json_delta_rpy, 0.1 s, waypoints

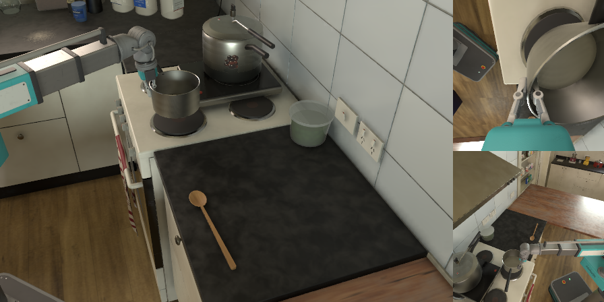R 284 672 144, 5 5 -100, 64 77 6, 3. Camera 1087 -393 952, -34 70 -63, 90 44 1

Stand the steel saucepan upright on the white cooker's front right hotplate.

{"arm": {"position": {"x": 0.3, "y": 0.8, "z": -28.0}, "rotation": {"roll": 1.0, "pitch": -0.2, "yaw": -0.1}, "grip": 0.00}}
